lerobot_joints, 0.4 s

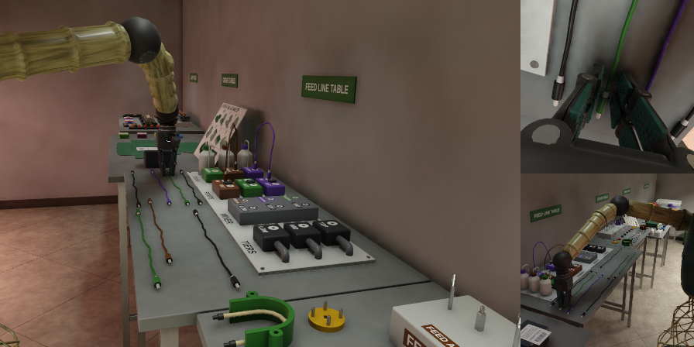R joints 105 -7 54 69 120 62 -15, 789 242 18, -1 0 -100, -98 21 1, 20. Torso joints 623. Camera 215 -1279 378, 54 82 -22, 84 -54 4
{"j1.pos": 104.5, "j2.pos": -6.7, "j3.pos": 53.9, "j4.pos": 69.4, "j5.pos": 120.5, "j6.pos": 62.4, "j7.pos": -14.6, "grip.pos": 18, "t1.pos": 622.9}

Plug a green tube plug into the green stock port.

{"j1.pos": 104.4, "j2.pos": -6.7, "j3.pos": 53.9, "j4.pos": 69.4, "j5.pos": 120.5, "j6.pos": 62.3, "j7.pos": -14.3, "grip.pos": 9, "t1.pos": 622.8}
